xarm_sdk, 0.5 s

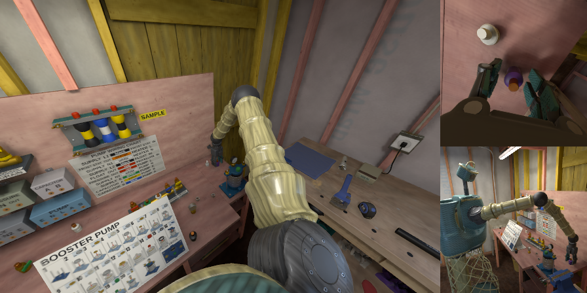R 705 -724 36, -1 0 -100, -11 -99 0, 56. Base. Head -49 35. Camera 108 -68 821, 53 -62 -58, -76 -65 0
arm.set_servo_cartesian([704.8, -724.1, 35.6, 179.8, 0.5, -6.5])
arm.set_gripper_position(421)
base.move(0.0, 0.0, 0.0)
head.move(-49.2, 35.4)

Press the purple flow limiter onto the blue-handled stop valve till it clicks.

arm.set_servo_cartesian([704.9, -723.6, 36.7, 179.8, 0.5, -6.5])
arm.set_gripper_position(118)
